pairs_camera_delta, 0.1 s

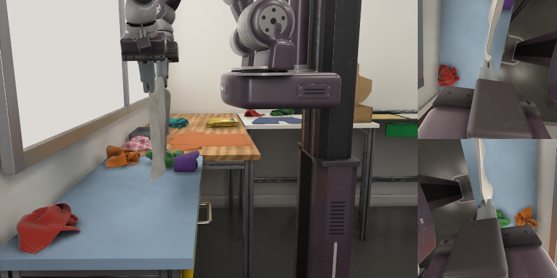R -140 -171 1065, 2 99 -16, -100 3 1, 2. L -143 -128 843, 1 82 57, 100 -1 0, 2. Base. Camera 1136, -1 -98 -19

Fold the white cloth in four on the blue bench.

R: position x=+0 y=+0 z=+0 grip=+1 | L: position x=+0 y=+0 z=+0 grip=+1 | base forward=+0 left=+0 turn_left=+0.0
